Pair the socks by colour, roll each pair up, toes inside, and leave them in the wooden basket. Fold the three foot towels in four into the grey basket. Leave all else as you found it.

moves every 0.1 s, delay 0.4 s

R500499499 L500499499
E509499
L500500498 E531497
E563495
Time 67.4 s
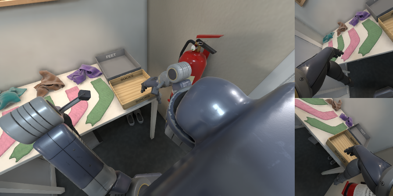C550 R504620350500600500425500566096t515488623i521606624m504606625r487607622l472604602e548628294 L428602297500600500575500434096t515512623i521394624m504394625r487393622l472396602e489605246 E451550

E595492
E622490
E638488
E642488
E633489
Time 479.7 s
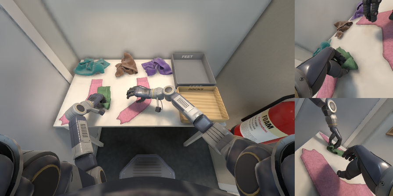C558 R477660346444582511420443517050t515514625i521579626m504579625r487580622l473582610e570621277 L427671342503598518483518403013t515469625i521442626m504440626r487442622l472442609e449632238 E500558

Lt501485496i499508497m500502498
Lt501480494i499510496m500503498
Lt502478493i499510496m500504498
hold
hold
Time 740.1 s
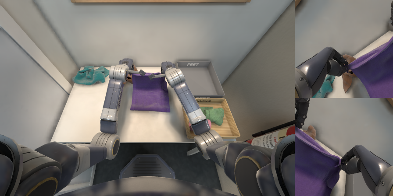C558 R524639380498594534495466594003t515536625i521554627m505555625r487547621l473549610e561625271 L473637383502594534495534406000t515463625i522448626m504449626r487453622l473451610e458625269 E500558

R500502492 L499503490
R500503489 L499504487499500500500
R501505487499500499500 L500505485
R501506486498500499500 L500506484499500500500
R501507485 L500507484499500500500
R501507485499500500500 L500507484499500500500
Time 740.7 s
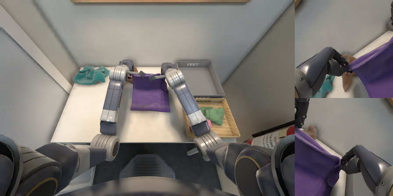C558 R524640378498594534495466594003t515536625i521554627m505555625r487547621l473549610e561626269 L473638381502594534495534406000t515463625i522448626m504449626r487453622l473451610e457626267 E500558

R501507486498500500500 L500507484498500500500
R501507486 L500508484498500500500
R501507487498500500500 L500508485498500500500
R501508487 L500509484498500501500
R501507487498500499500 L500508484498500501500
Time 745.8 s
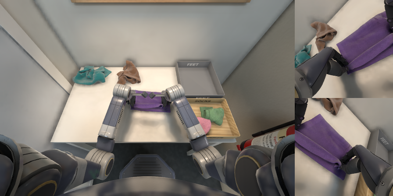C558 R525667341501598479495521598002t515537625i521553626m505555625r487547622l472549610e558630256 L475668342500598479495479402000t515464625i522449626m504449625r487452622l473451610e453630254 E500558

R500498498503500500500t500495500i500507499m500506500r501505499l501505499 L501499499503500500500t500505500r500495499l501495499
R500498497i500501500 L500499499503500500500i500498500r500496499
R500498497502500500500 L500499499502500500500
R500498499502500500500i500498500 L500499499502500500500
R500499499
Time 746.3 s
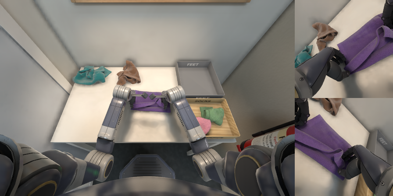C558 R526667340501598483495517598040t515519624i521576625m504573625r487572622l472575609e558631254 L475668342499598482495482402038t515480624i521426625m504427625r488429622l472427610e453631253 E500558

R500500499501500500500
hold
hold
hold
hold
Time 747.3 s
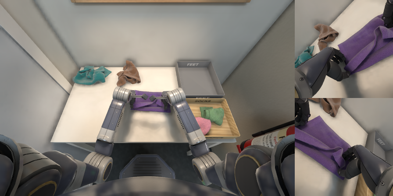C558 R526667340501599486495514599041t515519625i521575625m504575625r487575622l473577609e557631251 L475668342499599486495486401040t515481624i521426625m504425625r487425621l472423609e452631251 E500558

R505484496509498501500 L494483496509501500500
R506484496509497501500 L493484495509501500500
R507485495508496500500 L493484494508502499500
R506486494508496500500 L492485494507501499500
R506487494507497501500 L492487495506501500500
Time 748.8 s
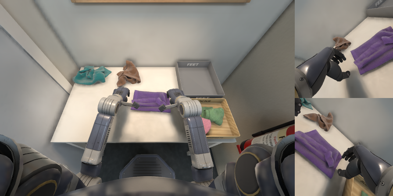C558 R532651337498598517487483598041t515519625i521575625m504575625r487575622l473577609e550631230 L468651339502598517491517402040t515481624i521426625m504425625r487425621l472423609e444631234 E500558

R499511484511503501500 L506511486510500499500
R500513483511503501500 L507513486511500499500
R500513483511503501500 L507513486512499499500
R500513484512503501500 L507512486512499499500
R499512484511503500500 L507512486511500499500e499492478
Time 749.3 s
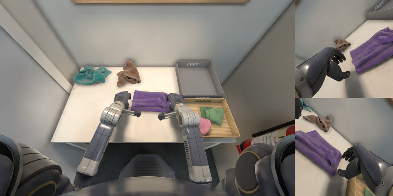C558 R532655332497596529490471595041t515519625i521575625m504575625r487575622l473577609e544627219 L471655336503596529492529405040t515481624i521426625m504425625r487425621l472423609e440629226 E500558

R499510485510502500500 L506511487509500499500e506493480
R500508489508502501500 L505508490508500499500
R500506492506502501500 L504506493506500499500
R500504495 L503504496
hold
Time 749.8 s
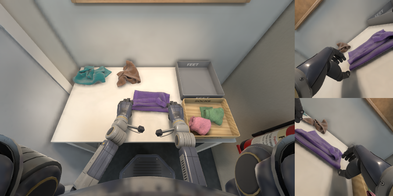C558 R532661325498588548495452587041t515519625i521575625m504575625r487575622l473577609e538618202 L474662329504587548493548413040t515481624i521426625m504425625r487425621l472423609e436624212 E500558

hold
hold
R500499500
hold
R501497502499500500500t500505500i500496500m500495500r500495500l500495500 L499497503t500495500i500505500m500504500r500504500l501504500
R501494507497500500500 L500493507497500501500
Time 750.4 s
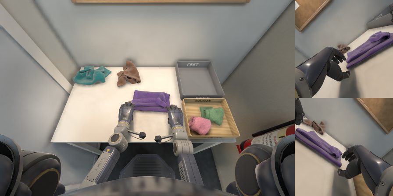C558 R532664322498584554497446584041t515519625i521575625m504575625r487575622l473577609e538615198 L476664327505584554493554416040t515481624i521426625m504425625r487425621l472423609e441622206 E500558

R501490513494500500500t500502500i500499500m499500500l500497500 L501489512494500501500t500499500i500501500m500501500l500503500
R502486518492500500500t500507499i500497500m500499500 L502486518492500501500t500495499i500502499m500501500
R502485522491499500500t500502500i500499500 L502486522490499501500t500499500i500501500m500502500
R502485524490499500500t500507499i500497500m500497500 L503486523489499501500t500496500i500503500m500501500
R503488525489500500500t500497500i500500501m500499500 L504488524489500501500t501491498i500506499m500502499
R504493526489501499500t500497500i500501500 L504492525489500501500t500501500i500499500m500501500
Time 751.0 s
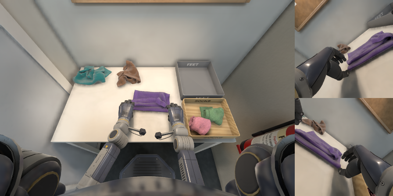C558 R532662324498586552498448586033t515523625i521571625m504571625r487571622l473573609e537617201 L476662329504586551493552415033t515477624i521430625m504428625r488429621l473427609e438624211 E500558

R504496526489501499500i500501500 L503496526489499501500
R503498526488501500500 L502498527489499500500m500500501
R503500526488501500500 L502500527489500500500
R504501527489501500500 L502501527489500501500
R504502526489501500500 L501501527489499501500
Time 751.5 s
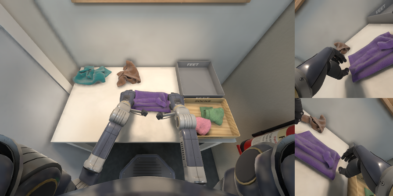C558 R533655338499595533497467594029t515525624i521570626m504569625r487570622l473573609e539627220 L477655342502595532493532405023t516470623i521434625m504430624r488429621l472427609e442631231 E500558

R503503525490501500500 L501502525490499501500
R502503522492501500500e524488543 L501503521492500501500
R502502517494501500500 L500503516493500500500
R501501510496500500500 L500502510496499500500
hold
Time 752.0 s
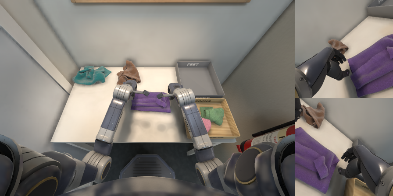C558 R535656352500599511499489599031t515524624i521570625m504570625r487570622l473573609e561631249 L478656357501599510494510401030t515476624i521430625m504430625r488429621l472427609e451631254 E500558

hold
hold
hold
R499502501499502500500 L501501502499501500500
R498504503499503500500 L501504505
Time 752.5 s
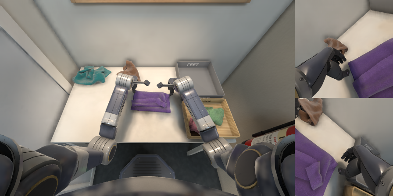C558 R536657359500600500500500600031t515524624i521570625m504570625r487570622l473573609e568627264 L478658364500600499495499400030t515476624i521430625m504430625r488429621l472427609e454627266 E500558

R498506505499504500500 L502506507499501500500
R497508506498506500500 L502507507498501500500
R497509506497507500500 L502509507498502500500
R498511505497507500500 L502511506498502500500
R498511504498507501500 L502511505498502500500
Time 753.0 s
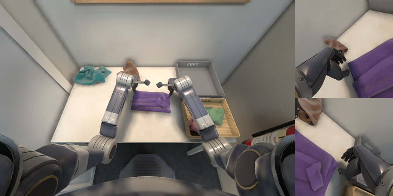C558 R535658360500600499502501600031t515524624i521570625m504570625r487570622l473573609e568626265 L479659365500600499494499400030t515476624i521430625m504430625r488429621l472427609e455627267 E500558

R499512501498506501500 L502511503498502500500
R500512500 L501511502
R499512499 L500512500499500500500
R499512498 L499512499
R500511499 L499511499
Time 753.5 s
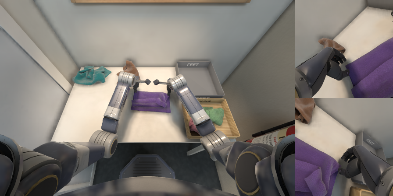C558 R534664363499600494513506599031t515524624i521570625m504570625r487570622l473573609e567625270 L480664369500600495491495401030t515476624i521430625m504430625r488429621l472427609e456625272 E500558

R500509499 L499509498
R500506499 L500506499
R500503499 L500503499
L500501499
Lt500501501
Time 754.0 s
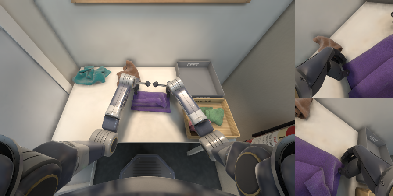C558 R534671363499600493517507598031t515524624i521570625m504570625r487570622l473573609e566625270 L480671370500600492490492401030t515476624i521430625m504430625r488429621l472427609e456625272 E500558

hold
Rt500503500i500495500m500496500r500496500l500496500 Lt500497501i500504500m500504500r500504500l500504500
Rt500504500m500495500r500495500l500495500 Lt500495500m500505500l500505500
Ri500494500m500495500r500495500l500495500 Lt500494500i500505500m500505500r500505500l500505500
Rt500504500i500494500m500495500r500495500l500495500 Lt500493499i500505500m500505500r500505500l500505500
Rt500504500i500494500m500495500r500495500l500495500 Lt500493499i500505500m500505500r500505500l500505500
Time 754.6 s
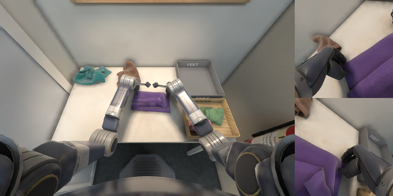C558 R534673364498600493517507598031t515524624i521570626m504569625r487570622l473572609e566625270 L480673370500600493490493401030t515476625i521430625m504430625r488429621l472427609e456625273 E500558

Rt500505500i500494500m500495500r500495500l500495500 Li500505500m500505500r500505500l501505500
Rt500506500i500494500m500495500r500495500l500495500 Lt501494500i500505500m500505500r500505500l501505500
Rt500506500i500494500m500495500r500495500l500496500 Lt501499500i500505500m500506500r500505500l500505500
Rt500507500i500494500m500495500r500495500l500495500 Li500506500m500506500r500505500l500505500
Rt500508499i500493499m500495499r500494500l500495500 Li500506499m500507499r500505500l500505500
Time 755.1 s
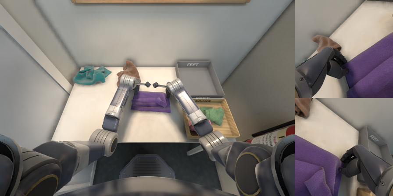C558 R534672364498600493517507598019t515526625i521560626m504561625r487562622l473564609e566625271 L480673370500600492490492401018t514471625i521438625m504439626r488437621l472436609e456625273 E500558

Rt500503499i500493498m500494499r500494500l500495500 Li500507499m500507499r500505500l500505500
Rt500503499i500494499m500494500r500494500l500495500 Li500507499m500507499r500505500l500505500
Rm500494500r500495500l500495500 Li500507499m500506499r500505500l500505500
Rm500493499l500495500 Li500507498r500505500l500505500
Rt500511498i499497499m500497498 Lt500492499i500504499m501502499
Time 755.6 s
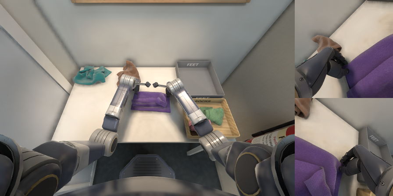C558 R534672364498600493517507598009t515529625i521552626m504555626r487553622l472556609e566625271 L480672370500600493490493401012t515472625i521444626m504447626r487445622l472444609e456624273 E500558

Rt501518495i499494497m501496497 Lt501486497i499504499m501502499
Rt501523493i499491496m501496497 Lt501480494i499508497m501504498
Ri499490496 Lt502478493i499510496m500506497
hold
hold
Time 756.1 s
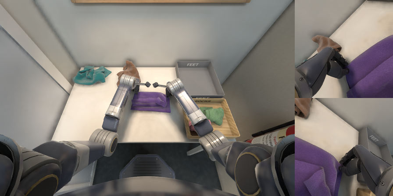C558 R534672364498600493517507598003t515531625i521549625m504549626r487547622l472549609e566625271 L480672370500600493490493401006t515471625i521450625m504452626r487452622l472451609e456625273 E500558

hold
Li499510496m501506497
hold
hold
Lt502479493
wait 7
R500499498501500499500 L500499499501500500500
R500496498502500499500 L500496498502500500500
R500492498503499500500 L499492497503500500500
R500488498503498500500 L499488497504500500500
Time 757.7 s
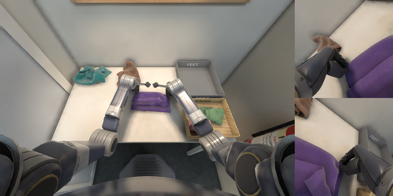C558 R534672364498600493517507598001t516534625i522550625m504550625r487547622l472549609e566625271 L480673370500600493490493401002t515469625i521451625m504452625r487453622l472451609e456625273 E500558

R499486498504498499500 L500486497504500500500
R499485497505498499500 L500486497504499500500
R500486497504498499500 L500486497504499499500
R500487498504499499500 L500487497504500499500
R500490499503499500500 L500490498503500500500
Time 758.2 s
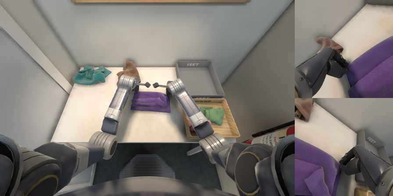C558 R534668363499600498515503599001t516534624i522550626m504550625r487547622l472549609e566626268 L480669369500600497490497401002t515468625i522451625m504452625r487453622l472451609e455626270 E500558

R500493499502499500500 L500492499502499500500
R500496499
L500499499501500500500
hold
hold
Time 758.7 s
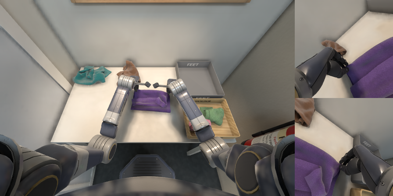C558 R534662363500600505513495599000t516535624i522550626m504550625r487547622l472549609e566627265 L480662369501600504491504400002t515468625i522451625m504452626r487453622l472451609e455627267 E500558

R500496499501499500500 L499495498501500500500
R500491499502499500500 L499491497502500500500
R499487498504498500500 L498487496503500500500
R499484497505497499500e503501497 L498484495504499499500
R499482497505497499500 L498482495505499499500
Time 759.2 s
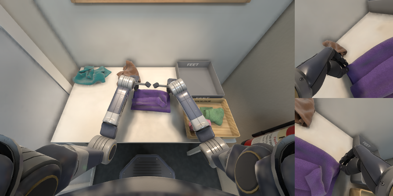C558 R534661363500600505512495599000t516535624i522550626m504550625r487547622l472549609e566627264 L480662368501600505491505400002t515468625i522450625m504452626r487453622l472451609e454627266 E500558

R499480498505497500500 L498481495505499500500
R499480498505497500500 L498480495505499500500
R499480497505497500500 L498480494505499500500
R499480497505497500500 L498480494505499499500
R499480497505497499500 L498480494505499499500
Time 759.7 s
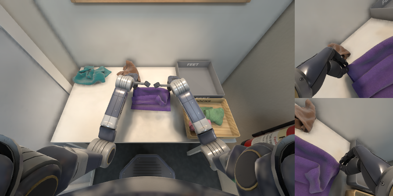C558 R534653362501599513508487599000t516535624i522550626m504550625r487547622l472549609e566628262 L479653367501599512493512401002t515468624i522450625m504452626r487453622l472451609e454628264 E500558

R499480497505497499500 L498480495505499500500
R499480497505498500500 L498481495505499500500
R499480497504498500500 L497481494505500500500
R499480497504499500500m500494497 L497480494504500500500
R498479497504499500500 L498480495504499500500
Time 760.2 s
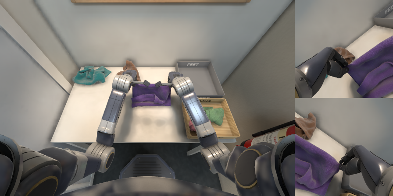C558 R533643362500598522503478598000t516535624i522550626m504550625r487547622l472549609e566628260 L479644365502598521494521402002t515468624i522450625m504452626r487453622l472451609e453629260 E500558

R498480496504499500500 L498480495504499500500
R499480496504499500500 L498480494503500500500
R499480496503500500500 L498480494503500500500
R498480496503500500500 L498480494504500499500
R498481496504499500500e505497505 L498480494504500499500
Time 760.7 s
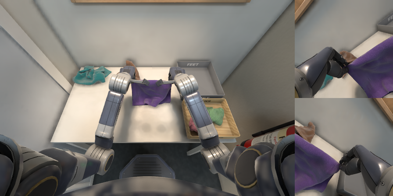C558 R533631361500595530499470595000t516535624i522550626m504550625r487547622l472549609e566628260 L478632363501595530496530405002t515468624i522450626m504452626r487453622l472451609e452630258 E500558

R498480496504499500500 L497480494503499500500
R499480495503499500500 L498481494503499500500
R498482495503499500500 L499482495504500500500
R498483496503499500500 L498483495503500500500
R499486496503500500500t501518494 L498486495502500500500
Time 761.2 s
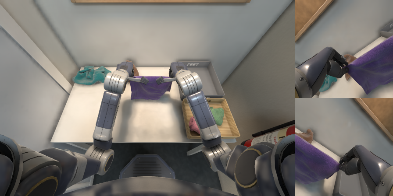C558 R532622360499593536498464593000t516535624i522550626m504550626r487547622l472549609e567628261 L477622360502593536496536407002t515468624i522450626m504451626r487453622l472451609e452630258 E500558

R499490497502500500500 L499490497502500500500
R499495498i498489495 L499495498
hold
hold
hold
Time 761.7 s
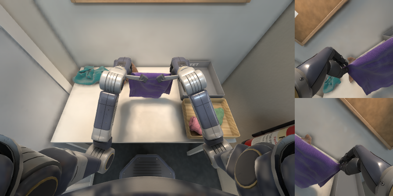C558 R531612358499591542497458591000t515536624i522550626m504550626r487547622l472549609e568627264 L476612358502591541497541409002t515467624i522450626m504451626r487453622l472451609e453629259 E500558

hold
hold
L500499499
hold
hold
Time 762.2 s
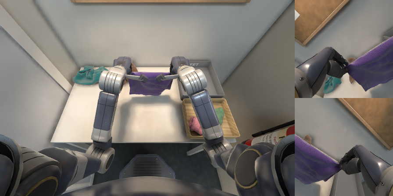C558 R531611358498591542497458591000t515538624i522545624m504550626r487547622l472549609e568626265 L476612358502591542497542409002t515467624i522450626m504451626r487453622l472451609e453629259 E500558

hold
hold
hold
hold
hold
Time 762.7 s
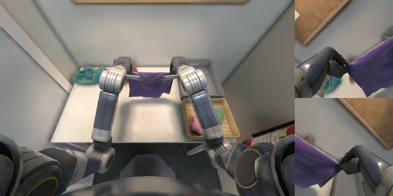C558 R531611358498591542497458591000t515538624i522545624m504550626r487547622l472549609e568626265 L476612358502591542497542409002t515467624i522450626m504451626r487453622l472451609e453629260 E500558

hold
hold
hold
hold
hold
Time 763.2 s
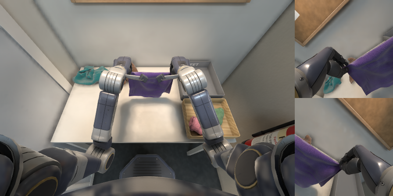C558 R531611358498591542497458591000t515538624i522545624m504550626r487547622l472549609e568626265 L476612358502591542497542409002t515467624i522450626m504451626r487453622l472451609e453629260 E500558

hold
hold
hold
hold
hold
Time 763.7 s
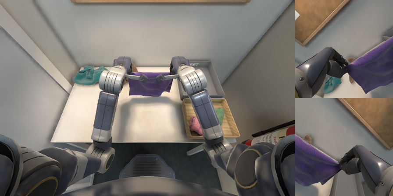C558 R531611358498591542497458591000t515538624i522545624m504550626r487547622l472549609e568626265 L476612358502591542497542409002t515467624i522450626m504451626r487453622l472451609e453629260 E500558

hold
hold
hold
hold
hold
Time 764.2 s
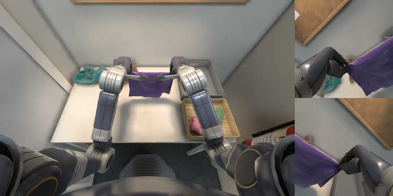C558 R531611358498591542497458591000t515538624i522545624m504550626r487547622l472549609e568626265 L476612358502591542497542409002t515467624i522450626m504451626r487453622l472451609e453629260 E500558

hold
hold
hold
hold
R481493511 L480494511
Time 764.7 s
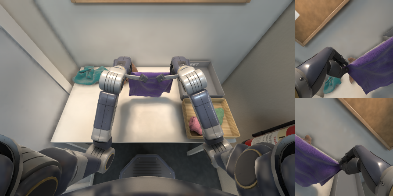C558 R531611358498591542497458591000t515538624i522545624m504550626r487547622l472549609e568626265 L476612358502591542497542409002t515467624i522450626m504451626r487453622l472451609e453629260 E500558

R468489519 L467490519
R492497505 L491497505
R520507486 L520506486
R507500493 L506499493
R481491509 L481490509
R495498503e503496508 L493498504
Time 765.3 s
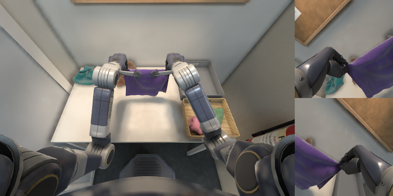C558 R524609363498591542497458591000t515538624i522545624m504550626r487547622l472549609e568623274 L468610363502591542497542409002t515467624i522450626m504451626r487453622l472451609e452628264 E500558

R522509487e504511471 L521509487
R524507483 L524506483
R511500490
R502499497 L501499497
hold
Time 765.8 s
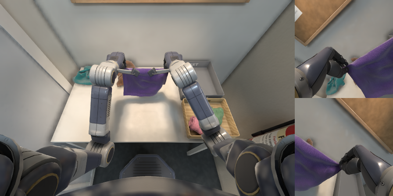C558 R525609362499591542497458591000t515538624i522545624m504550626r487547622l472549609e569623273 L470610362502591542497542409002t515467624i522450626m504451626r487453622l472451609e453628263 E500558

L498501501
hold
hold
hold
hold
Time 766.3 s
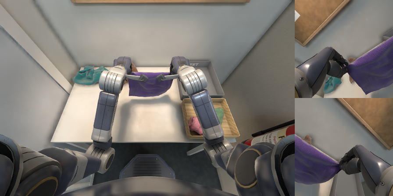C558 R531611358498591542497458591000t515538624i522545624m504550626r487547622l472549609e569626265 L476611358502591542497542409002t515467624i522450626m504451626r487453622l472451609e452629260 E500558

hold
hold
hold
hold
hold
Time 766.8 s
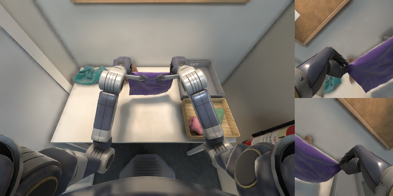C558 R531611358498591542497458591000t515538624i522545624m504550626r487547622l472549609e569626265 L476612358502591542497542409002t515467624i522450626m504451626r487453622l472451609e453629260 E500558

hold
hold
hold
hold
hold
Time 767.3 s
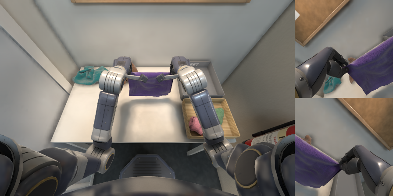C558 R531611358498591542497458591000t515538624i522545624m504550626r487547622l472549609e569626265 L476612358502591542497542409002t515467624i522450626m504451626r487453622l472451609e453629260 E500558

hold
hold
hold
hold
hold
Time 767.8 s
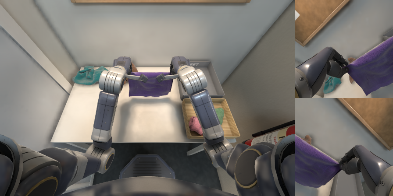C558 R531611358498591542497458591000t515538624i522545624m504550626r487547622l472549609e569626265 L476612358502591542497542409002t515467624i522450626m504451626r487453622l472451609e453629260 E500558

hold
hold
hold
hold
hold
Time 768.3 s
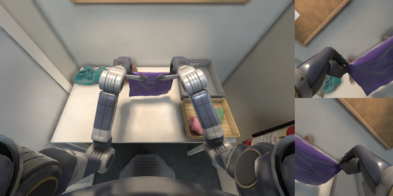C558 R531611358498591542497458591000t515538624i522545624m504550626r487547622l472549609e569626265 L476612358502591542497542409002t515467624i522450626m504451626r487453622l472451609e453629260 E500558

hold
hold
hold
hold
hold
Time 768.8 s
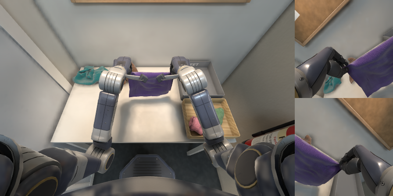C558 R531611358498591542497458591000t515538624i522545624m504550626r487547622l472549609e569626265 L476612358502591542497542409002t515467624i522450626m504451626r487453622l472451609e453629260 E500558

hold
hold
hold
R499500501 L499500500501499500500
R498501504500499500500 L498501501
